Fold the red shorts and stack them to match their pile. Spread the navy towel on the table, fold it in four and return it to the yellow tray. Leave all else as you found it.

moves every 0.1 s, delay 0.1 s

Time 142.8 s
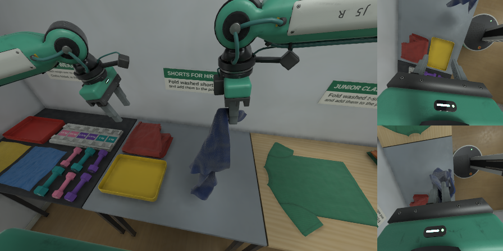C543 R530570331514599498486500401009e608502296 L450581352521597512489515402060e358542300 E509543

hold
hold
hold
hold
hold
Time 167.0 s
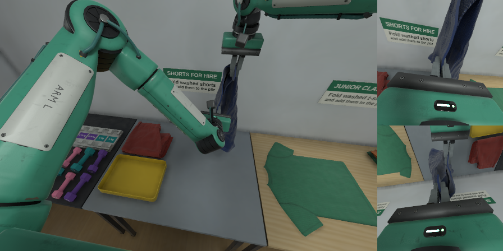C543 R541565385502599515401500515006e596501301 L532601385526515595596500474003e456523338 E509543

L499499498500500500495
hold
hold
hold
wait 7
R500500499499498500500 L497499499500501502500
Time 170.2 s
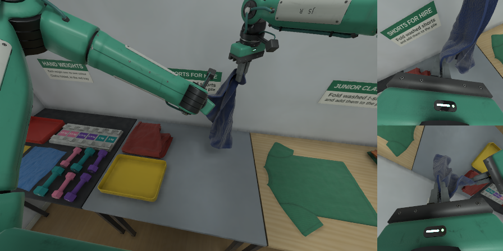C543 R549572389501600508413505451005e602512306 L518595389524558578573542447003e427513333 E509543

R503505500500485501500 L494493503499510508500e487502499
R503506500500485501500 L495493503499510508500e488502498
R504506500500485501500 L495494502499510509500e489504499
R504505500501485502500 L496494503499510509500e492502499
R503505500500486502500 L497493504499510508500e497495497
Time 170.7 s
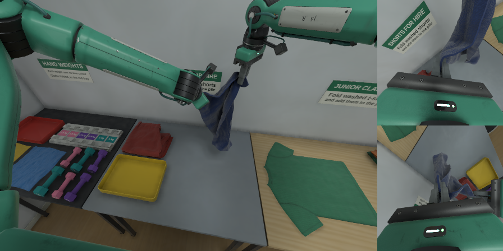C543 R551575390497600507429503430005e605516307 L515592391527564572555551434003e419514332 E509543

R503506500500486501500 L497493503498509508500e496498498
R503506500500486501500 L497494503498509508500e494505501
R503506500500487501500 L497495504499509507500
R503506500500487501500 L497495504499509507500
R503505499500487501500 L498495503499508507500
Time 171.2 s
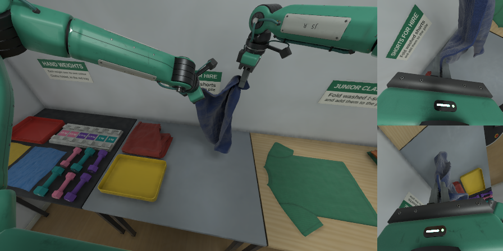C543 R553579391493600505451501413005e608520308 L513589394530570564534555424003e416513331 E509543

R503505499500488501500 L499494503499508507500
R502505499500489501500 L500494503499508507500
R502505499500490501500 L499495503499507506500
R502504499501490501500 L499496503499506505500
R502504499500491501500 L499496503499506505500
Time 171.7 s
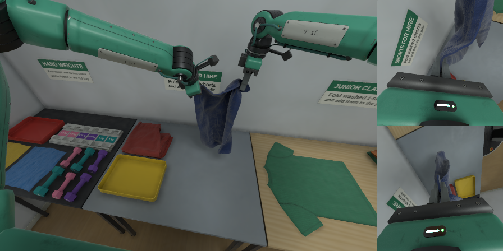C543 R554582392490599504469500405005e609524309 L512587396529575559516557419003e416510329 E509543

R501504499500491501500 L500496502499506505500
R501504499500492501500 L500496501500506504500
R501503499500493500500 L500497501500505504500
R501502499500494500500 L500497501499504504500
hold
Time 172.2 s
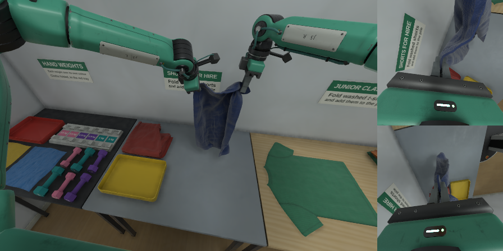C543 R555585392489599502483500401005e610527310 L513586398529578555504557418003e417510329 E509543

hold
R500499498
hold
hold
hold
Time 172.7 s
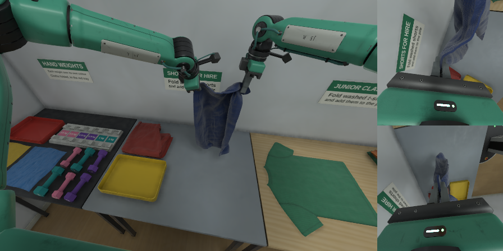C543 R555585392488599502485500401005e611528310 L513585398528579554502556417003e417510330 E509543

R499499498
R498499498
hold
hold
hold
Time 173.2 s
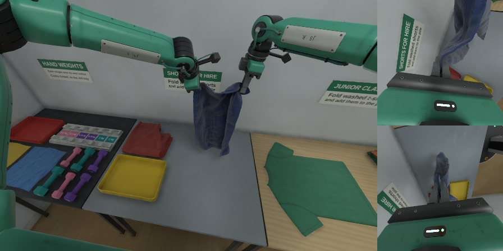C543 R555585392488599502485500401005e610528310 L513585398528579554502556417003e417510330 E509543

hold
hold
hold
hold
hold
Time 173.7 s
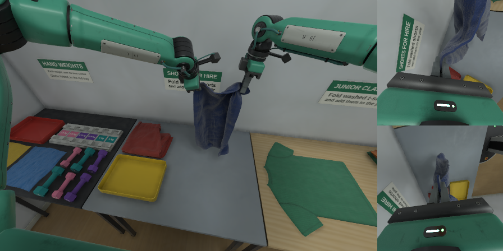C543 R555585392488599502485500401005e610528310 L513586398528579554502556417003e417510330 E509543

hold
hold
hold
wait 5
R500499496499499499500 L499499497
R500499494497499498500 L498499494500501501500e502499500
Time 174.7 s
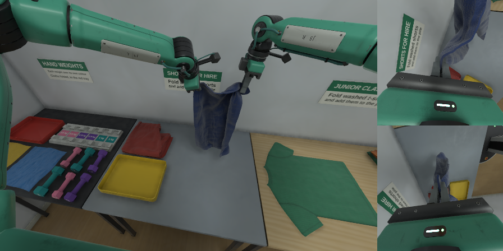C543 R555585392488599502485500401005e610528310 L513585398528579554502556417003e417510330 E509543

R500499492495500498500 L497499492499501502500e502497499
R500499491494500497500 L497499491
R500499490493500496500 L497499491498500502500
R500499489492500496500 L496499491498500503500
R501500488492501496500 L496499490498501503500
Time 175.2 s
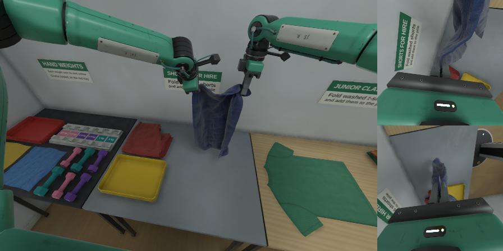C543 R555586389493600493485492402005e608527311 L511586395527581553500555416003e417509329 E509543

R501500488491501496500 L496499488498501503500
R501499487490500495500 L496499487498501502500
R501499486490500495500 L496499487498501503500
R500499486490501495500e485500506 L496499487497501503500
R501499487490501495500 L496499487497500503500
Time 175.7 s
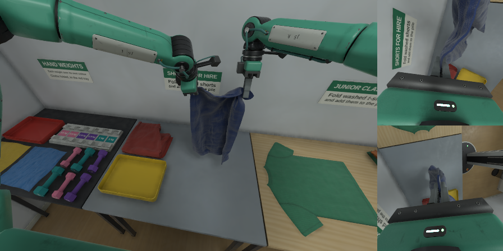C543 R556586382502597475482476405005e603527314 L509586389523584549496551414003e416507327 E509543

R501499487490501495500 L495499488498500503500
R501499486490501495500 L496499488498501503500
R501499487491501495500 L496499488497501503500
R501499488491500495500 L496499488
R501499488491500495500 L496499489498500502500
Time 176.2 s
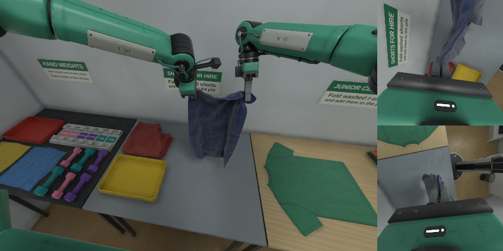C543 R556586377509591460478463410005e598527316 L507586384519587545494547412003e415506326 E509543

R500498489492501496500 L496499489498501503500
R500498490493501496500 L497499490498501503500
R501498491494501497500 L498499491498500502500
R501499491494501497500e489501503 L498499493498500501500
R501499493495500498500e488497502 L499499494e502499499
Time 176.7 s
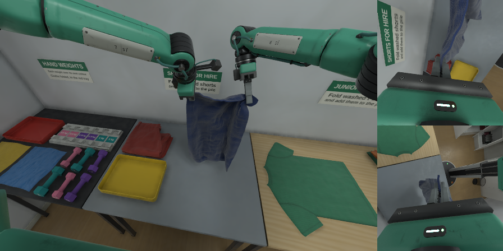C543 R557586372516584447473452416005e594529318 L505586379516589542491544411003e414504325 E509543

R500498495 L499499496e503499500
L499499497500500501500
hold
R501500499500501500500
hold
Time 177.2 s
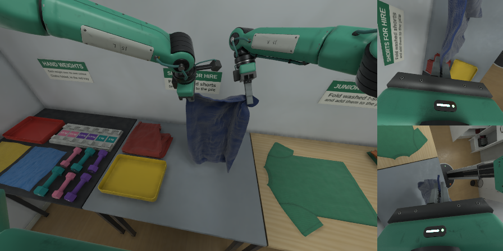C543 R557585370517582445473450418005e592527318 L505585378515590542491543410003e415503324 E509543

hold
hold
hold
hold
hold
